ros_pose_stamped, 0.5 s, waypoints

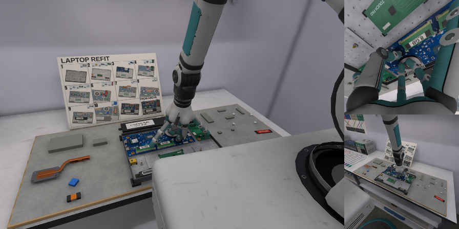R 556 35 47, 13 1 -99, 99 9 13, 19, tips 0 -16 144, 112 -37 129, 11 15 146, -11 15 146, -113 -36 129. Base. Camera -2 248 501, 81 -27 -52, -29 -96 5
pose: {position: {x: 0.5561, y: 0.0346, z: 0.0473}, orientation: {x: 0.674, y: 0.736, z: 0.049, w: 0.043}}
gripper: {position: 0.0193}
thumb: {thumb_x: 0.0000, thumb_y: -0.0159, thumb_z: 0.1443}
index: {index_x: 0.1124, index_y: -0.0367, index_z: 0.1292}
middle: {middle_x: 0.0108, middle_y: 0.0150, middle_z: 0.1462}
ring: {ring_x: -0.0111, ring_y: 0.0148, ring_z: 0.1464}
little: {little_x: -0.1129, little_y: -0.0364, little_z: 0.1292}
base: {forward: 0.0000, left: 0.0000, turn_left: 0.000}

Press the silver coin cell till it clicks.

pose: {position: {x: 0.5596, y: 0.0347, z: 0.0672}, orientation: {x: 0.673, y: 0.736, z: 0.052, w: 0.046}}
gripper: {position: 0.0234}
thumb: {thumb_x: 0.0000, thumb_y: -0.0218, thumb_z: 0.1481}
index: {index_x: 0.1125, index_y: -0.0368, index_z: 0.1291}
middle: {middle_x: 0.0108, middle_y: 0.0152, middle_z: 0.1462}
ring: {ring_x: -0.0111, ring_y: 0.0149, ring_z: 0.1463}
little: {little_x: -0.1133, little_y: -0.0364, little_z: 0.1290}
base: {forward: 0.0002, left: -0.0002, turn_left: 0.000}
